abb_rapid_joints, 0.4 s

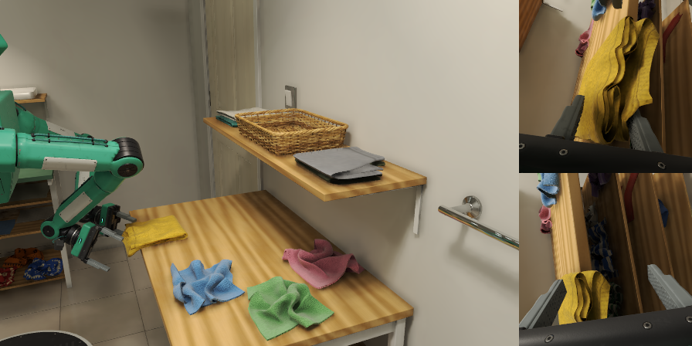R joints 80 -9 -147 118 45 -115 75, 388 -112 -6, 78 -44 -43, -49 -1 -87, 102. L joints 56 38 -115 117 -53 -52 31, 462 10 21, 72 -67 -19, -27 -1 -96, 52. Torso joints 605. Base. Camera 374 -1534 679, 34 89 -30, 93 -36 -2
T_ROB_R: MoveAbsJ [79.9,-9.1,-147.1,118.4,44.7,-115.4,74.6], vmax, fine, tool0;
T_ROB_R: g_MoveTo 101.9;
T_ROB_L: MoveAbsJ [55.5,37.8,-115.5,116.8,-53.5,-52.4,31.4], vmax, fine, tool0;
T_ROB_L: g_MoveTo 52.3;
Set_torso [604.8];
Set_base [0.0,0.0,0.0];

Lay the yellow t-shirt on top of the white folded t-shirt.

T_ROB_L: MoveAbsJ [57.5,39.8,-115.5,117.1,-53.6,-46.1,35.1], vmax, fine, tool0;
